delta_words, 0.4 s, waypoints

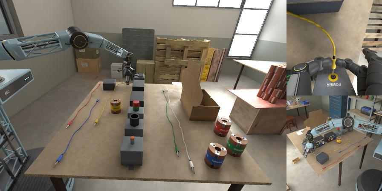R -132 543 1298, 1 100 9, 1 -9 100, 5, tips 0 -16 157, 30 95 176, 0 12 159, -30 101 174. Base. Camera 1360, 2 46 89, 100 -4 0

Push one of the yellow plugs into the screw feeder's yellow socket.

R right 11 ccw 1 close 5t500518488i500500500m500471480r500500500 B500500500
